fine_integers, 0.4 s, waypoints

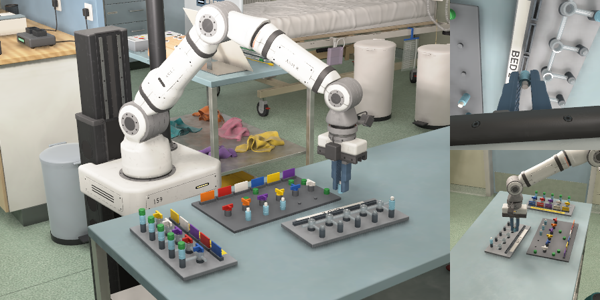R 659 162 945, 0 0 -100, 100 9 0, 13. Base. Camera 1713 -1031 1604, -74 59 -34, 63 77 -3
65921,16240,94515,21125,23197,-23,1304,0,0,0

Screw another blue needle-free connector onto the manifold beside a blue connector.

72528,17751,94263,10074,29653,-24,5,20,0,0
